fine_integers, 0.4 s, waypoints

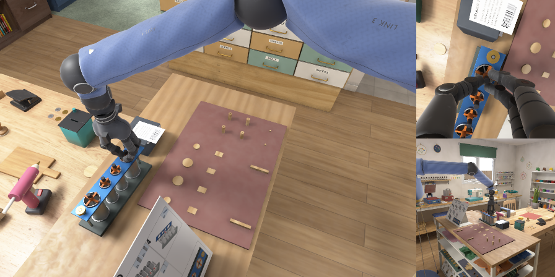R 931 -36 142, -4 -6 -100, -84 -53 6, 3, tips 0 -14 177, 15 14 179, -15 8 177. Base. Camera 366 212 909, 41 -49 -77, -75 -66 2
93126,-3569,14219,26873,-14794,1,267,0,-1428,17668,1517,1398,17875,-1517,779,17653,0,0,0

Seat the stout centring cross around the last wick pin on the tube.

93092,-3575,14172,27289,-14026,14,0,0,-966,17493,1517,797,17674,-1517,827,17681,-3,-1,0
